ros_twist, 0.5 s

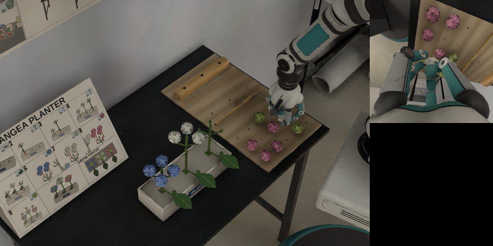R 386 -103 131, 0 -1 -100, 60 -80 1, 33, tips 0 -24 147, -11 5 125, 15 23 147, 12 -18 98, -24 -8 147. Base. Camera 37 1121 1545, 32 -56 -76, -87 -49 0

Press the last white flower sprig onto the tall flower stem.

twist: {linear: {x: 0.094, y: 0.195, z: 0.105}, angular: {x: 0.00, y: 0.00, z: 0.29}}
gripper: {position: 0.018}
thumb: {thumb_x: 0.000, thumb_y: 0.000, thumb_z: 0.000}
index: {index_x: 0.000, index_y: 0.000, index_z: 0.000}
middle: {middle_x: 0.000, middle_y: 0.000, middle_z: 0.000}
ring: {ring_x: 0.000, ring_y: 0.000, ring_z: 0.000}
little: {little_x: 0.000, little_y: 0.000, little_z: 0.000}
cmd_vel: {linear: {x: 0.000, y: 0.000}, angular: {z: 0.000}}
